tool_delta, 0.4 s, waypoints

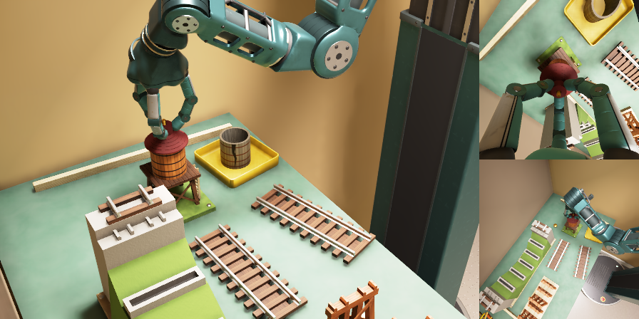R -141 547 838, 0 100 0, 79 0 -61, 19, tips 0 -19 151, 15 9 151, -15 9 151. Base. Camera 726, -1 60 80, 100 2 0

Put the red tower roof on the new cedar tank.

R500500499500500500503t500497501i502501500m498501501 B500500500
